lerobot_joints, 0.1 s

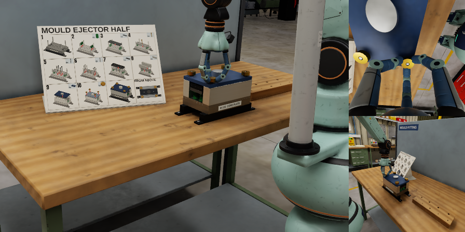R joints -14 7 126 -1 43 -144, 354 87 1046, 0 0 -100, -93 36 0, 20, tips 0 -17 145, 18 9 145, -14 8 145. Torso joints 318. Base. Camera -540 973 1380, 72 -60 -35, -63 -78 4
{"j1.pos": -13.9, "j2.pos": 7.2, "j3.pos": 126.0, "j4.pos": -1.4, "j5.pos": 43.0, "j6.pos": -143.9, "grip.pos": 14, "thumb_x.pos": 0.0, "thumb_y.pos": -17.2, "thumb_z.pos": 145.2, "index_x.pos": 17.8, "index_y.pos": 9.5, "index_z.pos": 145.4, "middle_x.pos": -14.3, "middle_y.pos": 7.9, "middle_z.pos": 144.9, "t1.pos": 318.2, "forward.pos": 0.0, "left.pos": 0.0, "turn_left.pos": 0.0}

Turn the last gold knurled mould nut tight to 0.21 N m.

{"j1.pos": -13.6, "j2.pos": 7.2, "j3.pos": 126.0, "j4.pos": -1.2, "j5.pos": 42.9, "j6.pos": -117.3, "grip.pos": 3, "thumb_x.pos": 0.0, "thumb_y.pos": 2.8, "thumb_z.pos": 134.2, "index_x.pos": -9.2, "index_y.pos": -5.5, "index_z.pos": 127.4, "middle_x.pos": 10.7, "middle_y.pos": -6.1, "middle_z.pos": 127.9, "t1.pos": 318.2, "forward.pos": 0.0, "left.pos": 0.0, "turn_left.pos": 0.0}
